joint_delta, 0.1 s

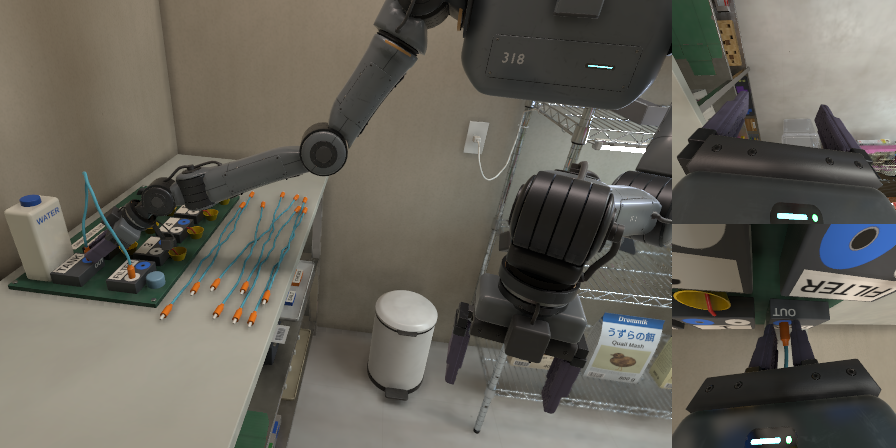R joints 13 21 69 51 -4 -26 -14, 325 -855 61, 36 -68 -64, 84 53 -9, 22. L joints 32 -14 -32 74 20 -110 15, 534 -31 226, 0 0 -100, 0 100 0, 94. Torso joints 616. Base. Camera 905 -124 590, -84 -25 -48, -32 95 6

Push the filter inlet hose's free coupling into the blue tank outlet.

R491482502539500478502505 L499501500501500500500500 B500500500
